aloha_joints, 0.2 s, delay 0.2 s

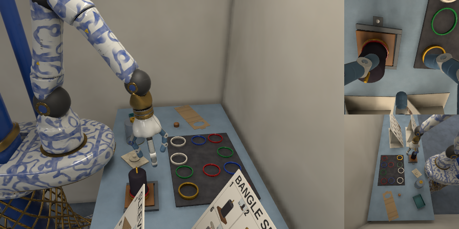R joints 14 8 -7 134 2 31 0, 377 -119 158, 11 -4 -99, 92 -37 11, 69, tips 0 -43 147, 37 21 146, -37 21 147. Torso joints 532. Base. Camera 395 -754 673, 7 86 -50, 100 -9 -2
[0.249, 0.139, -0.114, 2.341, 0.027, 0.548, -0.001, 0.49, 0.000, -0.043, 0.147, 0.037, 0.021, 0.146, -0.037, 0.021, 0.147, 0.532, 0.000, 0.000, 0.000]

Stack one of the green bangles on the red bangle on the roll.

[0.118, 0.324, -0.064, 2.247, 0.056, 0.356, 0.152, 0.55, 0.000, -0.047, 0.147, 0.041, 0.023, 0.146, -0.041, 0.024, 0.147, 0.532, 0.000, 0.000, 0.000]
